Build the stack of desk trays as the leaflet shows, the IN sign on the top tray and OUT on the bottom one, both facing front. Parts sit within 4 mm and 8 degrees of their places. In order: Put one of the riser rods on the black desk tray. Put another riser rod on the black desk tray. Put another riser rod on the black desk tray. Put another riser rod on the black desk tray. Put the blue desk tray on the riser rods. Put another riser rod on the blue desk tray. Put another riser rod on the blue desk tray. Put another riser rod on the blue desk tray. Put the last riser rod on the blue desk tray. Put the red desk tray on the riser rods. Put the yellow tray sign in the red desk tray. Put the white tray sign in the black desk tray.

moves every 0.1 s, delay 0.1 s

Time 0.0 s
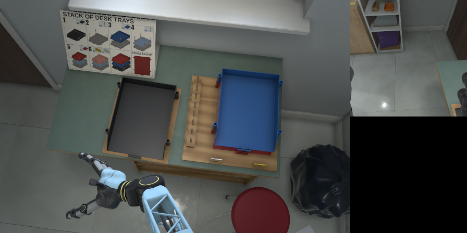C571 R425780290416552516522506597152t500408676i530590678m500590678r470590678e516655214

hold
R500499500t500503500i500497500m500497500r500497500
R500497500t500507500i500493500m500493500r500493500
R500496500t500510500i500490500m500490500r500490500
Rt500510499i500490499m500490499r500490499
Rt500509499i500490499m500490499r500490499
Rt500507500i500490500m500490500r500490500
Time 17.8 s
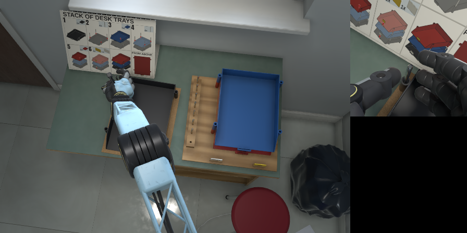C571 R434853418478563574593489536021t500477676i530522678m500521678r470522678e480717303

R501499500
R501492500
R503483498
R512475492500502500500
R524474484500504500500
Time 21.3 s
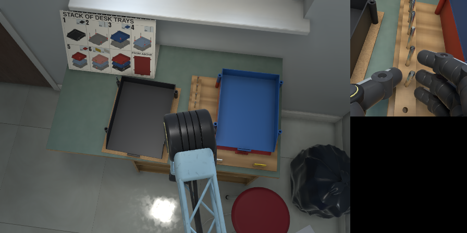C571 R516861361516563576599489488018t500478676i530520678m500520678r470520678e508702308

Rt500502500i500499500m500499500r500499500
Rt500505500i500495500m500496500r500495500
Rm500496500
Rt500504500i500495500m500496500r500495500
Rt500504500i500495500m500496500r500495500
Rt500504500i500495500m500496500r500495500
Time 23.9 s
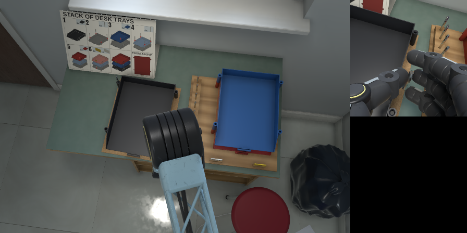C571 R491840362503563578599489505003t500488675i530506676m500515679r470506676e498682301

R443496503500488500500e479498493
R442496503500488500500e479499493
R441497503500488501500e480500493
R441497503500488501500
R443497503500488500500
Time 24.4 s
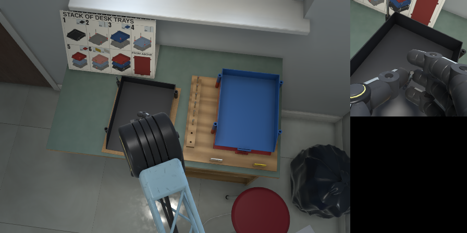C571 R460839364487563577596489525003t500488675i530506676m500515679r470506676e486681297

R442496503500488500500
R443497502500488500500
R447497502500489501500e485503495
R454497503500490501500e485504495
R466498502500492500500e491503497
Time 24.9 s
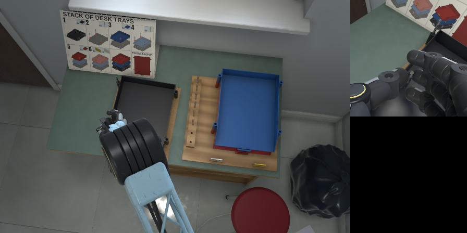C571 R431837365472563573589489544003t500488675i530506676m500514679r470506676e477683294

R478499501500495500500e496503499
R490499500
hold
hold
hold
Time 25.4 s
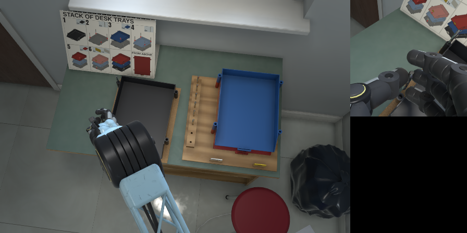C571 R423837366468563571587489549003t500488675i530506676m500514679r470506676e474684293

R501506498
R501513495
R501518494m500490496
R501518494
R501518495
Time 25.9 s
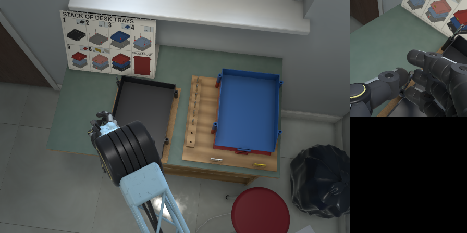C571 R423842364468563571587489549003t500488675i530506676m500514679r470506676e473687294

R501516497
R500515499
R500514499
R500512500
R501511500e497510501
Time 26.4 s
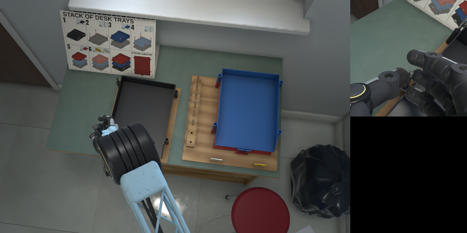C571 R423850363468563571587489549003t500488675i530506676m500514679r470506676e473695296

R501507500
hold
hold
hold
Rt500502499m500495498
Rt500501500m500499500
